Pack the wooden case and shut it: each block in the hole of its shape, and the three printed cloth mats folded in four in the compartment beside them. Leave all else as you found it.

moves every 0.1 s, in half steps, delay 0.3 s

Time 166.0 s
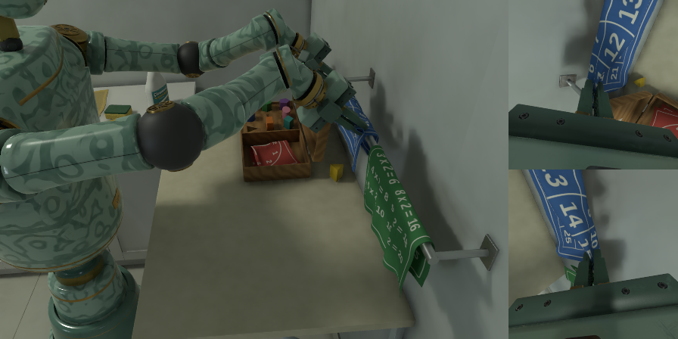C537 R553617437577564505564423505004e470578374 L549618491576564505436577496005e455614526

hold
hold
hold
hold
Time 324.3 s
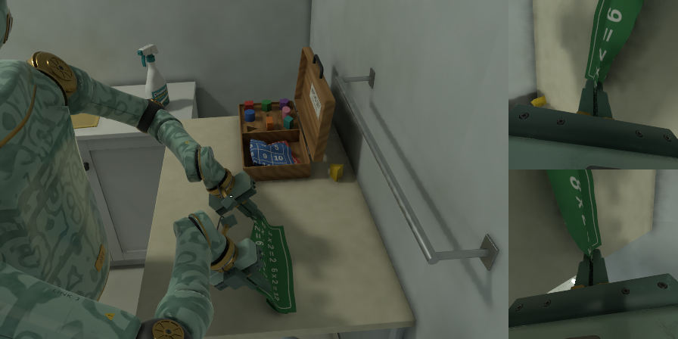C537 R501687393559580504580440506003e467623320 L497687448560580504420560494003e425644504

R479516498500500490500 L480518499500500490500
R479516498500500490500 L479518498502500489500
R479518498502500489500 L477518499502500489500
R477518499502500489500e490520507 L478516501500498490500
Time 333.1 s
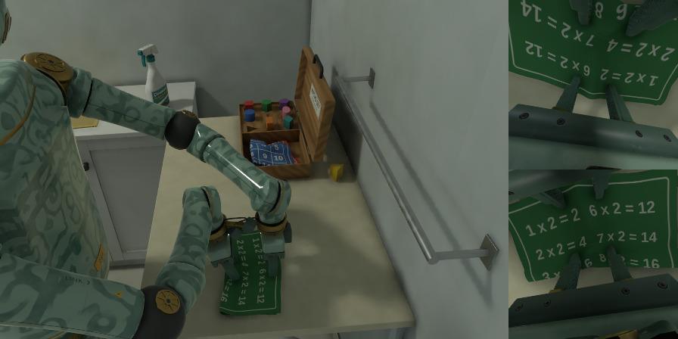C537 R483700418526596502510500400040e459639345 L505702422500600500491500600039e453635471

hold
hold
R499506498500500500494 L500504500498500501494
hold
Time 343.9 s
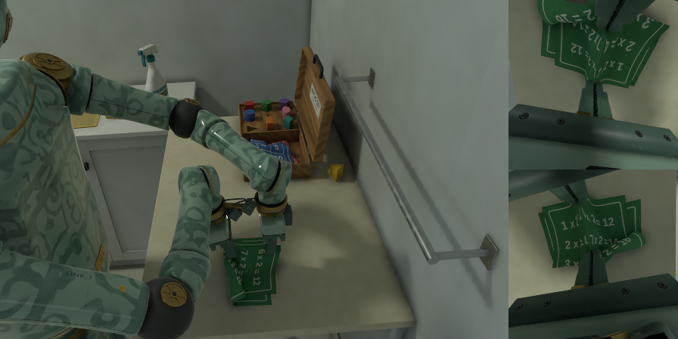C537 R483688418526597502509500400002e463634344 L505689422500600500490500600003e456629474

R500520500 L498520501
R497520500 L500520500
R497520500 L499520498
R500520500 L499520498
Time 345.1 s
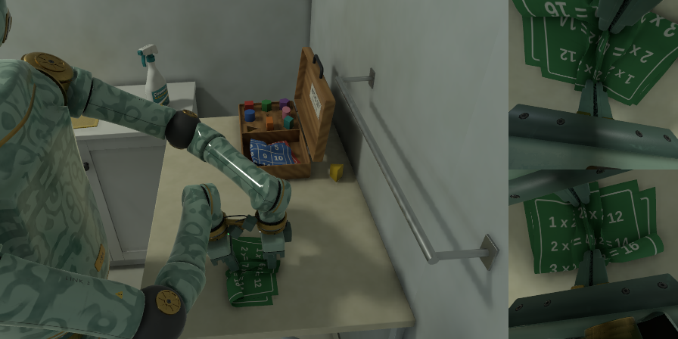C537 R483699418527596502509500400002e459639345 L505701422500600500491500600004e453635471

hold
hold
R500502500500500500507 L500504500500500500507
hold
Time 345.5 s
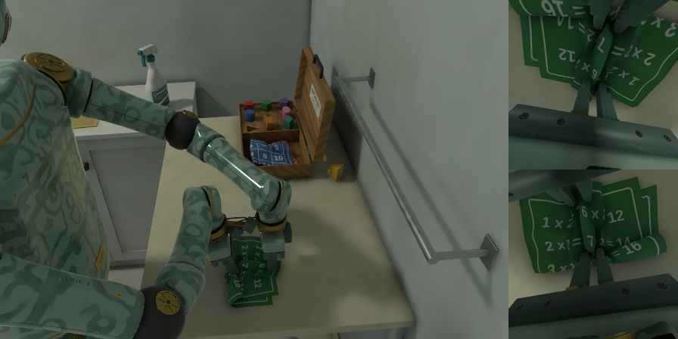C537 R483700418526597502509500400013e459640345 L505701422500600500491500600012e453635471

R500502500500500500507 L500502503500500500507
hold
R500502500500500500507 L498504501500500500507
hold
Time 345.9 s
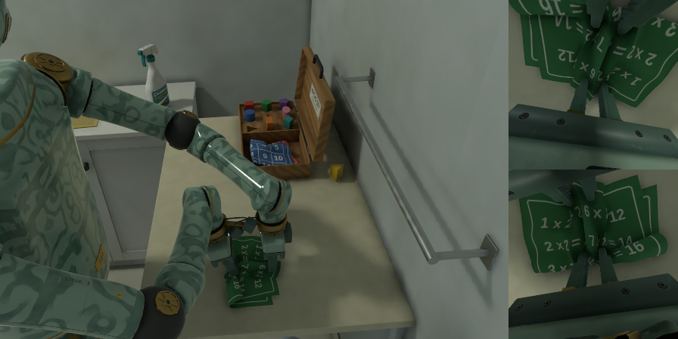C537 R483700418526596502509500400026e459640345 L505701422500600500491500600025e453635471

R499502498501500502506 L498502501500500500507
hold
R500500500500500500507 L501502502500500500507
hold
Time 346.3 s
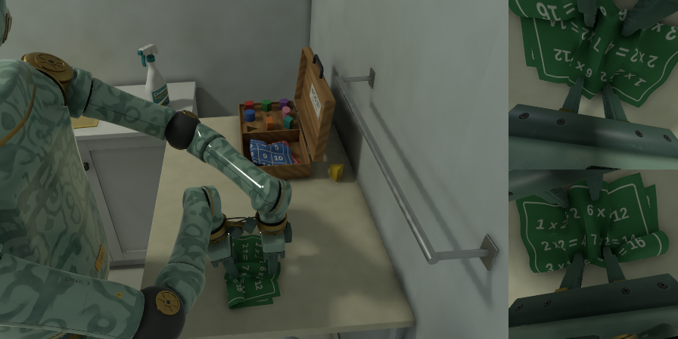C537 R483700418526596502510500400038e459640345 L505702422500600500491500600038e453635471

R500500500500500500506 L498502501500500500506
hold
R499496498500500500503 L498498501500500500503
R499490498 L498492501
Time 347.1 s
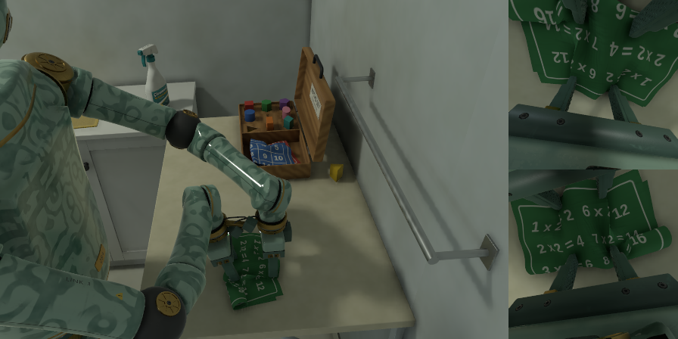C537 R483699418526597503510500400054e459640345 L505700422500600500491500600054e454635471

R500466500 L500466500
R500466500 L497466500
R498466501 L500464500
R500468500 L500468500
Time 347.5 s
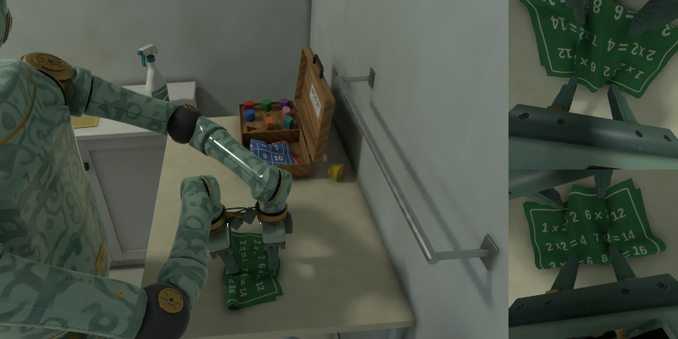C537 R483692418526597503510500400051e461637344 L505694422500600500491500600051e455632473

R499474498 L497474500
R497482500 L497482500
R500488500 L500488500
L500494500
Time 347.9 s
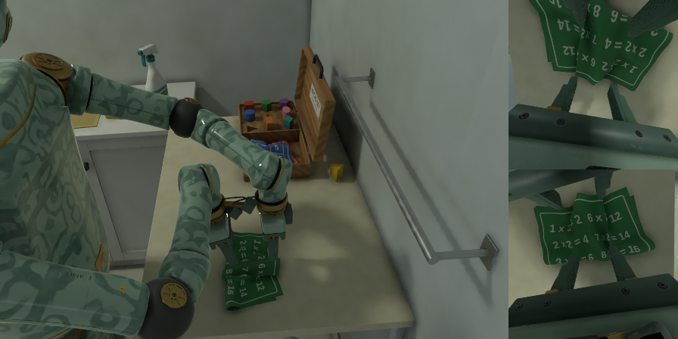C537 R483685418526597503510500400051e463634344 L505687422500600500490500600051e456629475

R498498501
hold
hold
R502500496501498502496 L499500506500502500496
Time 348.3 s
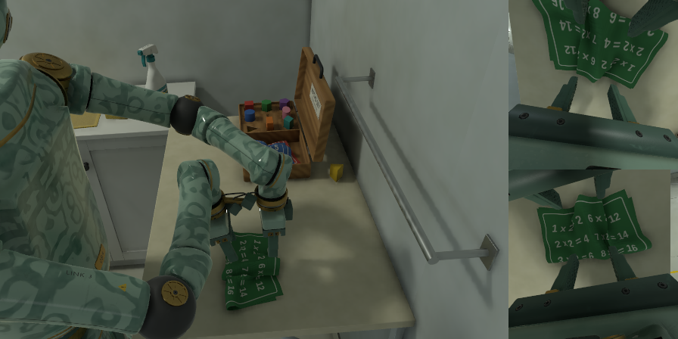C537 R483683418526597503510500400051e464632344 L505684422500600500490500600051e457627475

R508502490502496503487 L496502512497502500487
R512504482505494507500 L495504521494502499500
R516504474506492508487 L495506531493502500487
R520506469507488510500 L492506537490504500500
R525508466508486511488 L493506542489506498487
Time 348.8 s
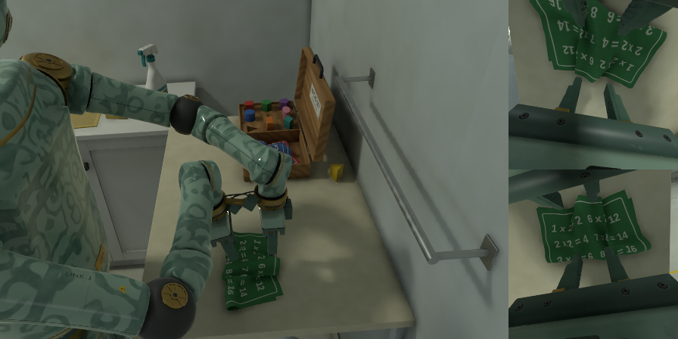C537 R484683417524597504511501401038e464633343 L504685423500600499491501600038e456628477

R525508463509486513500 L492508545487506499500
R524508464509488513494 L492508545488504501495
R524510468508488511500 L492510540490504500500
R523514474505488511495 L494514533492504499495
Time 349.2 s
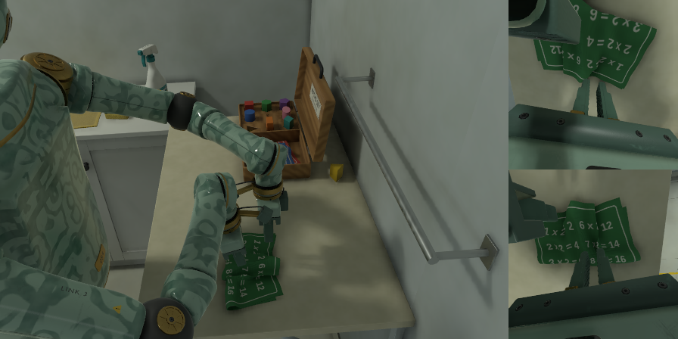C537 R488685411516598510519507402013e463634334 L503686431500600492494508600012e451630485

R519518482504490509500 L496518525494502499500
R518520490503494508500 L494520516
R518524497500494507500 L497522507498500501500
R517526503499494506500 L500524503
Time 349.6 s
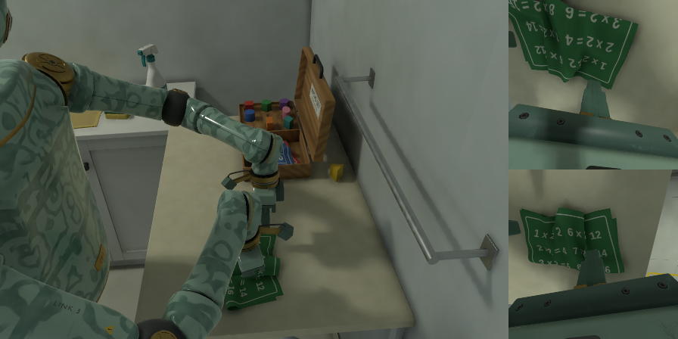C537 R494687404505598517528515405000e462635327 L502689440501599484498516599000e445632494

R515526507498496504500 L498526501
R515526507498496504500 L498526501
R512524506498496504500 L498524501
R510520503498498504500 L497520500
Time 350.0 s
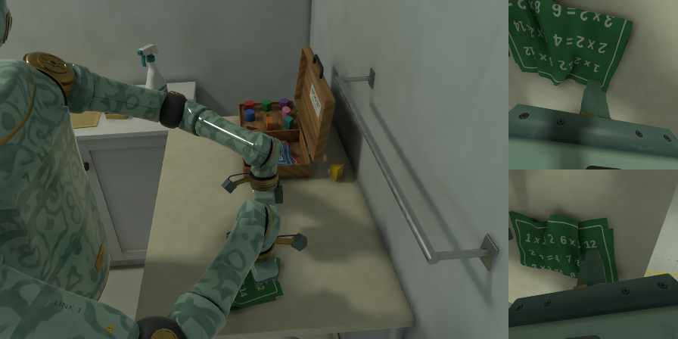C537 R498693403498598518532518407000e462636330 L501694442500598483498517598000e443634494

R506516501 L499516498
R503514500500498500500 L500512500
R500510500 L500508500
R500506500 L500508500
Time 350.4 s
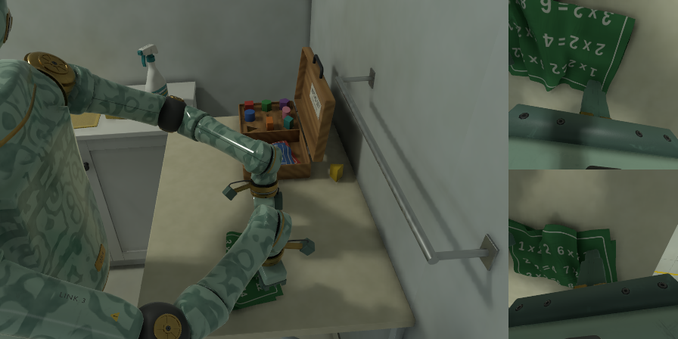C537 R500698404494599516533517407000e462636336 L501699442500598483498517598000e442637493

R500504500
R500504500 L497504500
hold
hold
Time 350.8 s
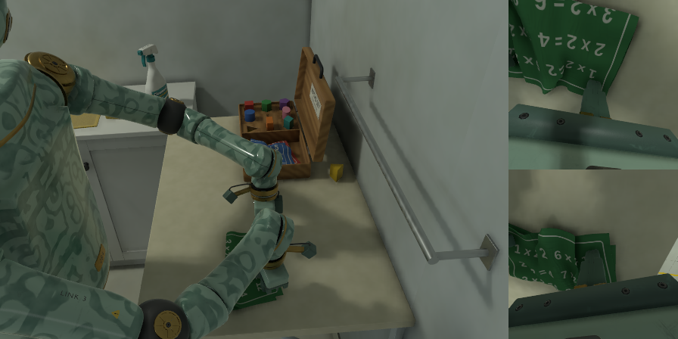C537 R501701404494599516534517408000e461637337 L501701442500598483498517598000e442637492

R499504498500502500500 L498506501
hold
R498504494500504500500 L498506504500498500500
R499504491500506500500 L496506505
R499504488500508500500 L496506508500498500500
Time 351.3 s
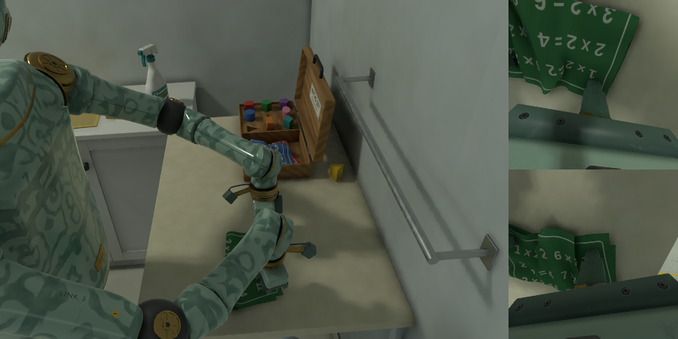C537 R501701404494599516533517407000e461637337 L501701442500598483498517598000e442637492

R499504488498510501500 L494506509501498502500
R498504487498510501500 L495506511501496502500
R498504487500510500500 L497506510
R500504486500510500500 L497506510500498500500
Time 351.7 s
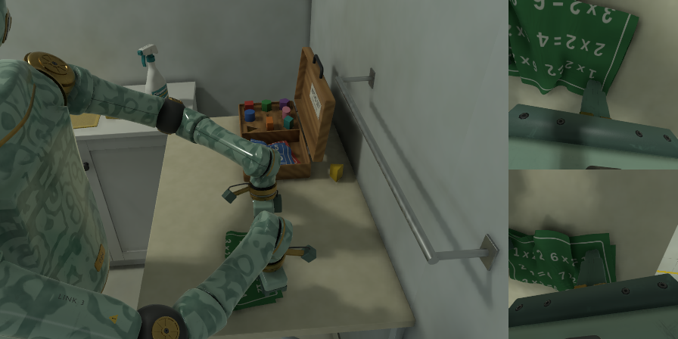C537 R501701403495598517529517406000e461638335 L501701443501598482497518598000e442638493

R500504486498508501500 L494506509501496502500
R498504487498508501500 L495506511
R498504487500510500500 L497506510500498500500
R501504487500510500500 L497506510500498500500
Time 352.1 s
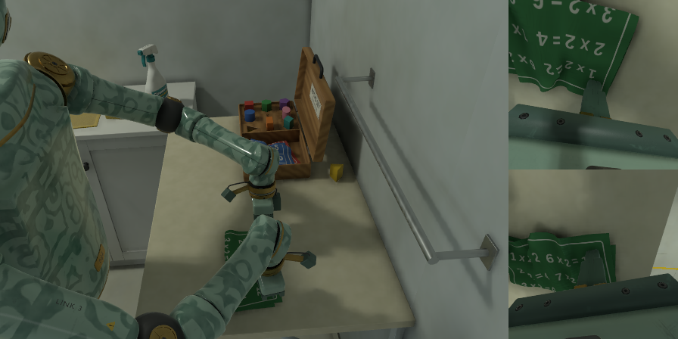C537 R501701400497598517522518404000e461638333 L500701445501598482495518598000e441637494

R501504487498510501500 L494506509501496502500
R498504487498510501500 L495506511
R498504487500508500500 L497506510501498502500
R499504488500508500500 L496506508502498499500
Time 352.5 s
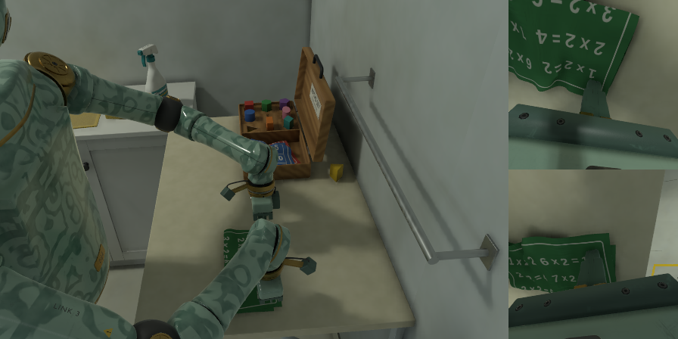C537 R501701398498598517515518403000e460638330 L499701446501598482493518598000e440637496

R499504488498508501500 L496506508502496499500
L496506508501498502500
R499504496500502500500
R498504497500502500500
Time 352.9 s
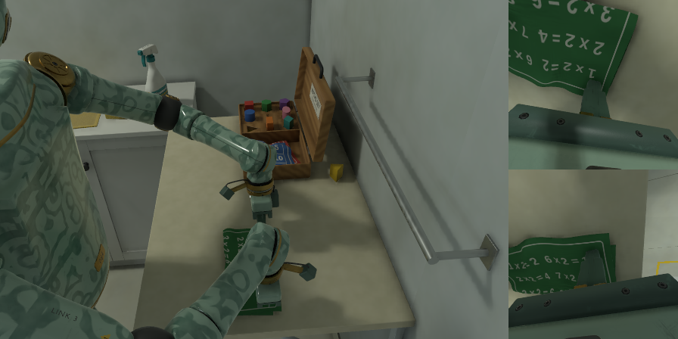C537 R501701396499598518509518402000e460639327 L499701447502598482491518598000e439637497

R498504497
hold
hold
R499500498
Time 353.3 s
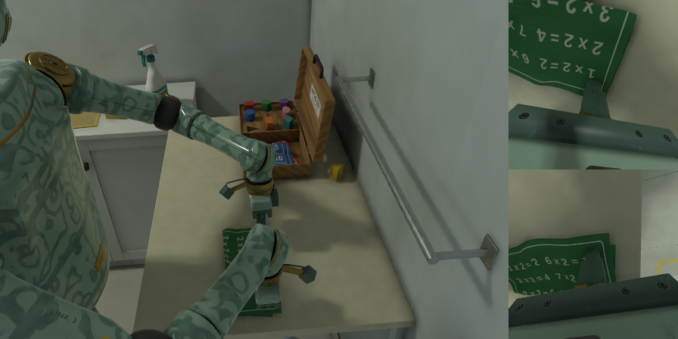C537 R501701395499598518507518402000e460639326 L499701448502598482490518598000e439637497

R499494498498500501510
R499482498500500500507
R498472501500500500511
R497466502499500498500
R493466505498500497511
R489472508497500495500
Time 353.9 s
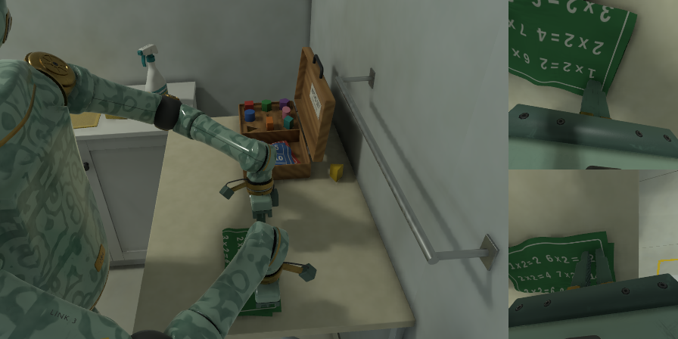C537 R500698395499598517507517402008e460638326 L499701448502598482490518598000e439637497

R482476513494502492515
R475482517492502489500
R471488521494500487514
R471490521492500486500
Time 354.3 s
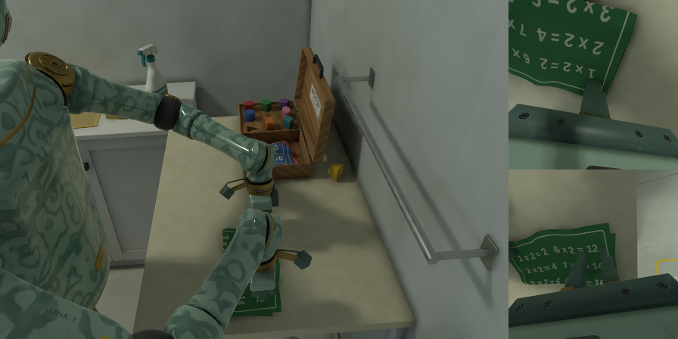C537 R498691396502599515507515401035e461636324 L499701448502598482490518598000e439637497

R469490519491502487515
R468488520491502487500
R469488522492500486510
R472490520494500487500
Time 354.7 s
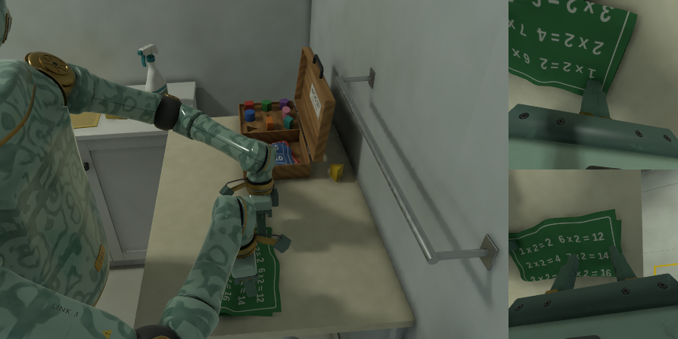C537 R492689400513599510508509401064e462635325 L499701448502598482490518598000e439637497

R478492513493500490504
R482494510495500493500
R489498508497502495500
hold
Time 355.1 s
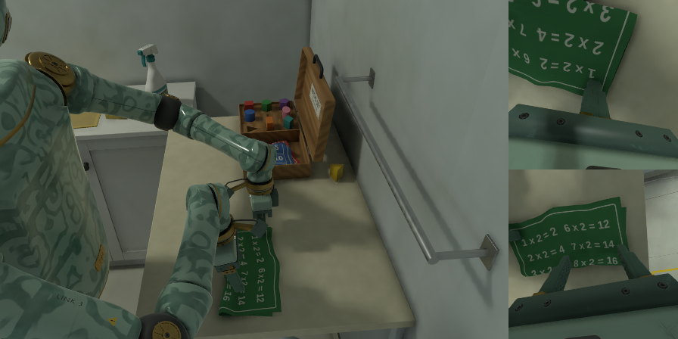C537 R486686404523597504507502400080e463634329 L499701448502598482490518598000e439637497

hold
hold
hold
hold
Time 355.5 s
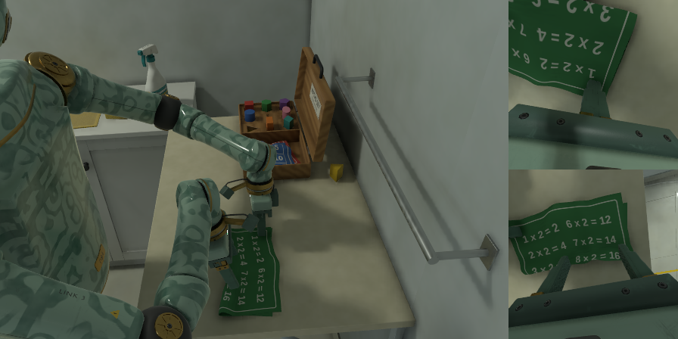C537 R484686405526597502507500400080e463634332 L499701448502598482490518598000e439637497

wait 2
R500504500
R500508500
R498512501
R497516502
R494522502
R496524501
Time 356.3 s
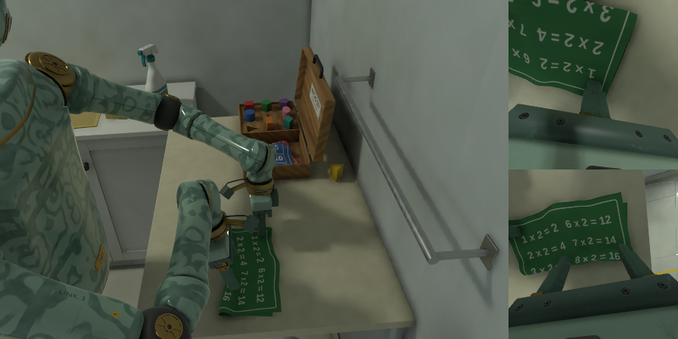C537 R484687405526597502507500400080e463634332 L499701448502598482490518598000e439637497

R496524501
R496522501
R496520501
R496518501
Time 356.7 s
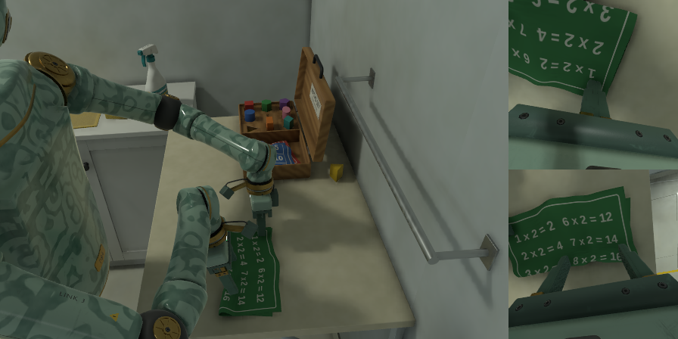C537 R483691405526597502507500400080e461637332 L499701448502598482490518598000e439637497

R494514502
R496510501
R494508499
R492506499
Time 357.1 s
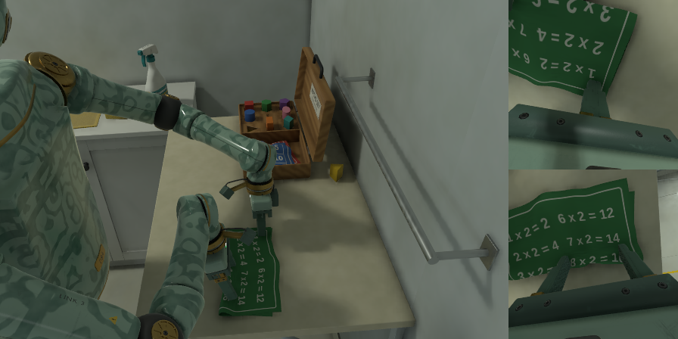C537 R482696406526597502507500400080e460639333 L499701448502598482490518598000e439637497

R490504500
R490502500
R488502501
R488502501
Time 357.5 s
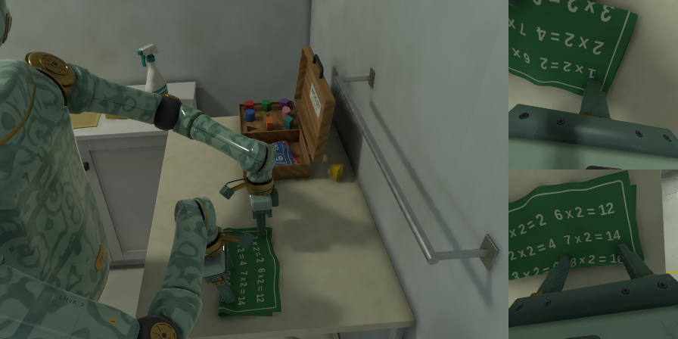C537 R481698406526597502507500400080e459640332 L499701448502598482490518598000e439637497

R488502501
R489502498
R489504498
R490504500
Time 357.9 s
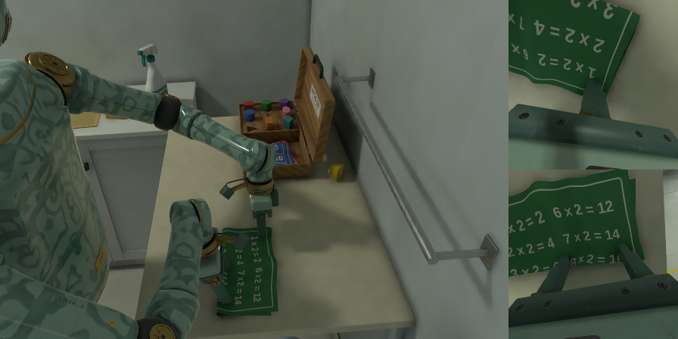C537 R478698406526597502507500400080e459641332 L499701448502598482490518598000e439637497

R491504501
R491504501
R492504499
R493504500
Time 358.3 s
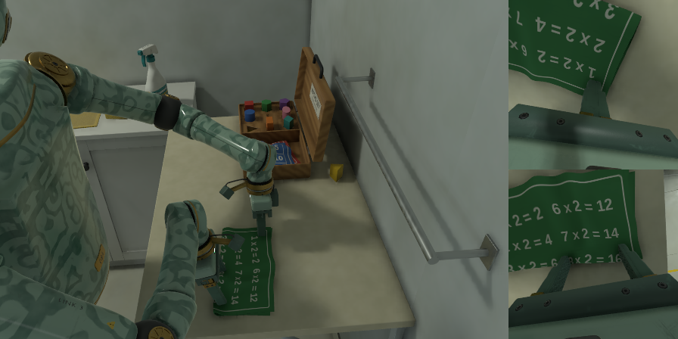C537 R476699405526597502507500400080e458642332 L499701448502598482490518598000e439637497

R494504499
R496502501500500500497
R496500501500500500496
R498496501
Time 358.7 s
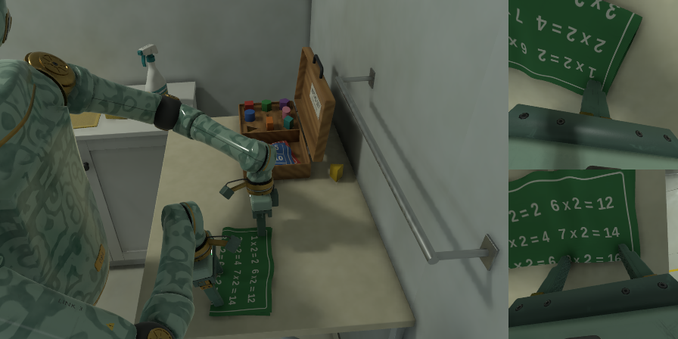C537 R474700405526597502507500400080e457643332 L499701448502598482490518598000e439637497

R501488502
R502480503500500500496
R502472503
R505466504500500500497
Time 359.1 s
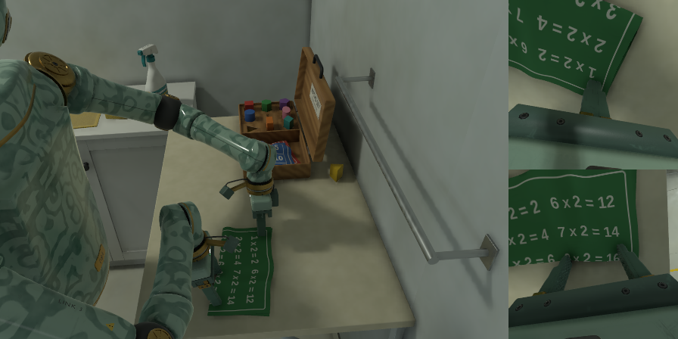C537 R474700405526597502507500400076e457643332 L499701448502598482490518598000e439637497

R505464504
R503466505498500501497
R503468505
R504472502
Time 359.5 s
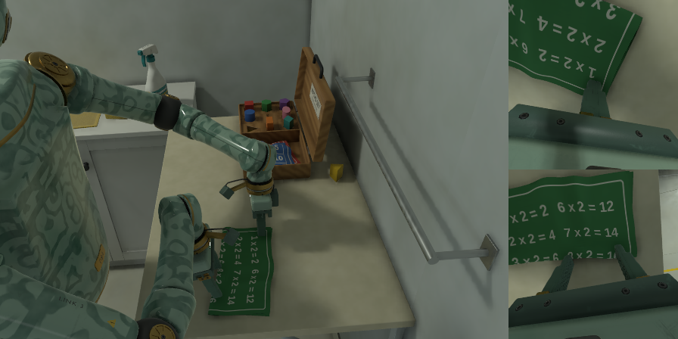C537 R474694406526596502507500400069e459640332 L499701448502598482490518598000e439637497

R503480500
R501488502
hold
hold
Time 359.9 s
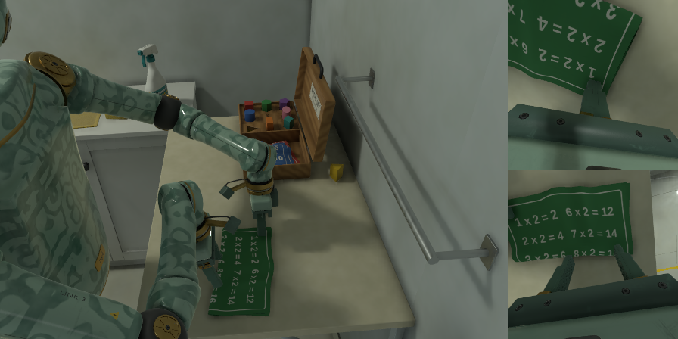C537 R475687407526597502507500400066e462636333 L499701448502598482490518598000e439637497

hold
R501500502 L497500502
R501498504500500500497 L497494502500500500510
R501498509500502500500 L498484501500500500507
R501498512 L500472500
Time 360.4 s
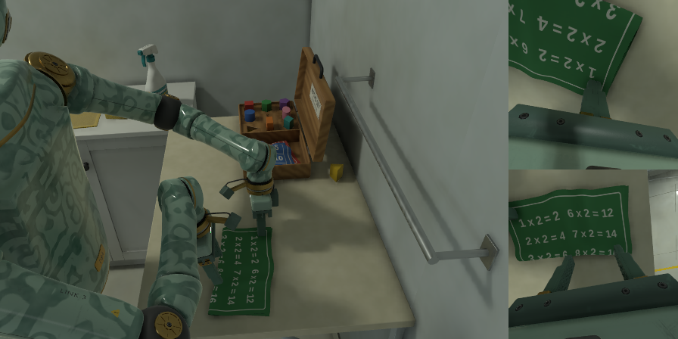C537 R475686407526597501507500400066e462636333 L499701448502598482490518598000e439637497

R501496512500504500500 L499466496
R502496513500504500496 L500466493503500500513
R502498516500504500500 L498470484503502500500
R502498516 L500476473504504499512
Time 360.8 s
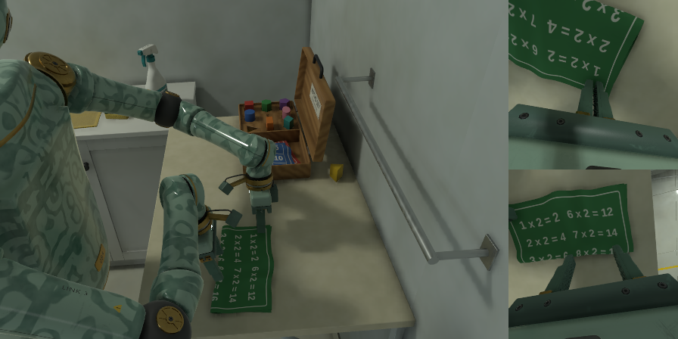C537 R476686409526597501506500400063e462635335 L499697448502598483490518598004e439636498

R502498516502502499500 L500484466507504500500
R502500516502502499500 L501486460508506501508
R500500514500502500500 L499488457508506501500
R502500516500502500497 L499490457507506500507
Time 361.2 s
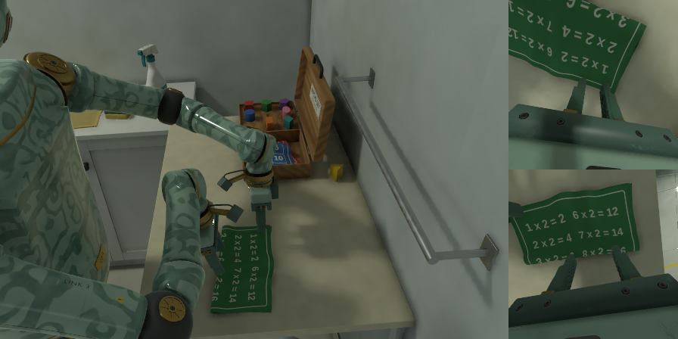C537 R476685412526597500503499400059e463635339 L499691444502599485492515599024e442633498

R500498517500502500500 L499490457507506500500
R502498516500504500500 L502488457507504500508
R502500516 L502490457507504500500
R503500515500502500500 L500490458507506500506
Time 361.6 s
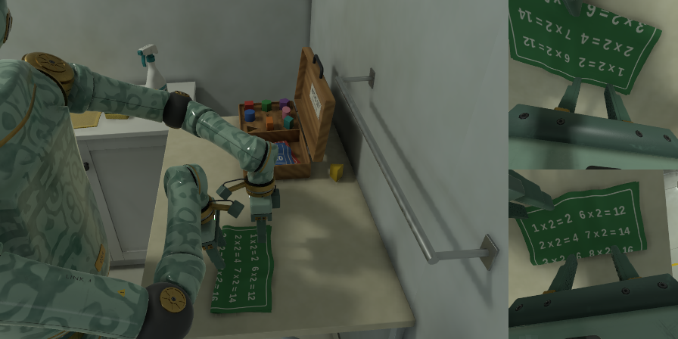C537 R477685416526597500501500400056e462635343 L499689434500600491496509600039e447632491

R500498514 L500490461507506500500
R501498512 L500490468506504501500
R501500509500502500500 L499494478504502499500
R500500507 L498496484503502500500
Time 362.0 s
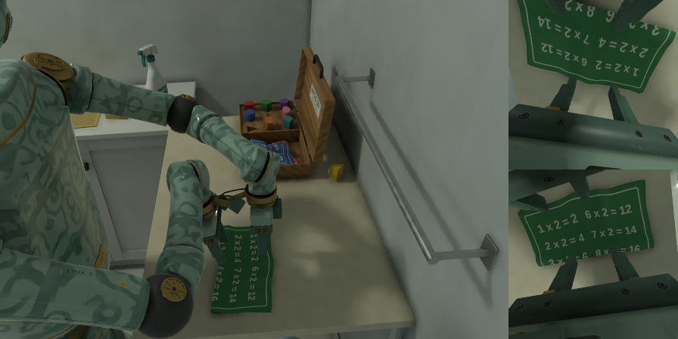C537 R477685419526597499499500400056e462634347 L499687425500600497500503600053e452630482

hold
hold
hold
hold
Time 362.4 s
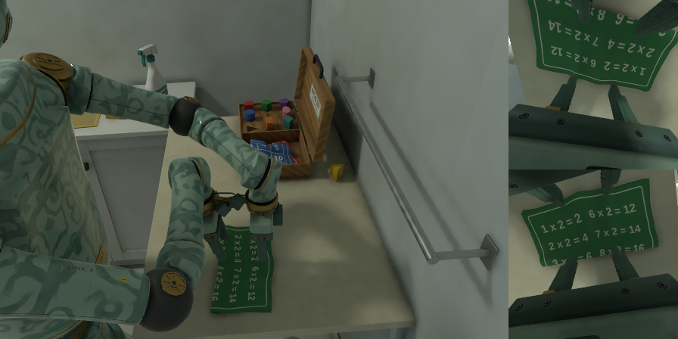C537 R477685421525597499498499400056e462634349 L500686420499600500502500600053e455629477

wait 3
R499502498 L500504503
R499508498 L498508504
R498516501502498499500 L498516504500498500500
R498520501502498499497 L496524505
R499526498500498500500 L495530506500498500500
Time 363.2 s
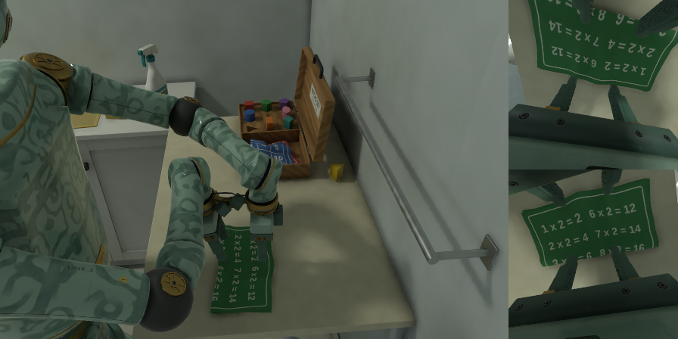C537 R477685421525597499498499400056e462634349 L500686421500600500502500600053e455629477

R497530500500498500500 L495534506
R497530500500498500500 L495534506500498500500
R497528500500498500500 L495532506500496500500
R497526500500498500500 L497528507
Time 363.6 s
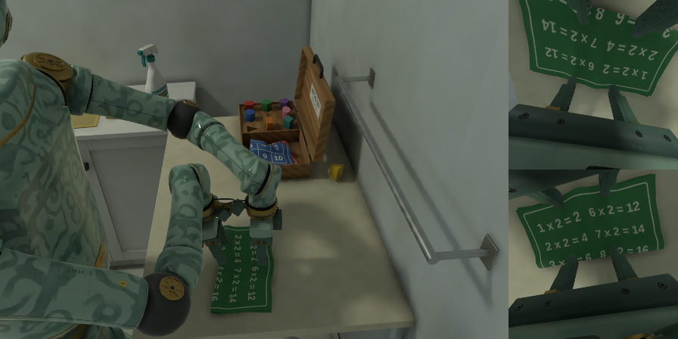C537 R477690421526597500499500400053e460636349 L499691422499600500501500600053e454632477

R497522500 L498522504
R497516500500498500500 L498514501
R497512500 L498512501
R497510500 L498510501
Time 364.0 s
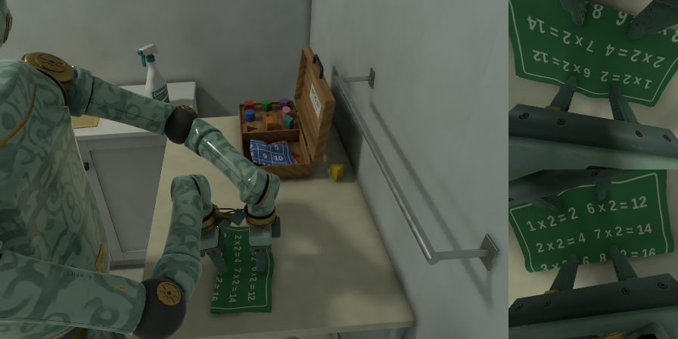C537 R477697421526597500501500400053e458639349 L498699423499600500499500600053e452635477

R497510500 L499506498
R497508500 L499504498
R497506500 L500506500
R497506500
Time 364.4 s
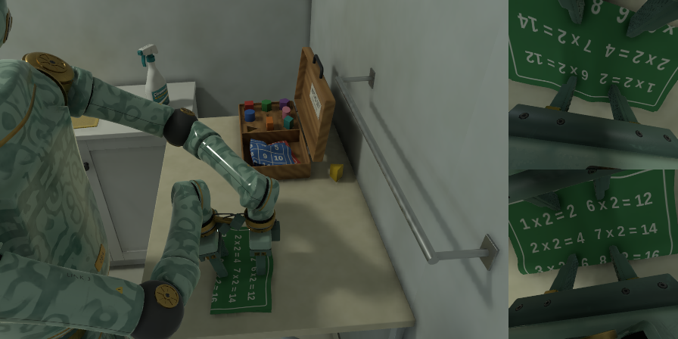C537 R477700421525597500502500400053e457641349 L498702424499600500499500600053e451637477

R497508500 L498506501
hold
hold
R497508500500500500494 L500508500500500500494
